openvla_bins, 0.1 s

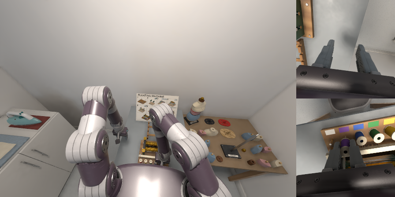R 95 467 727, 0 72 70, -99 -7 7, 20. L -197 303 766, 0 72 69, -99 -7 7, 50. Base. Camera 919, 0 -72 -69

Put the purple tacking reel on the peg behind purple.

129 129 129 128 128 128 28 128 128 128 128 128 128 136 128 128 128
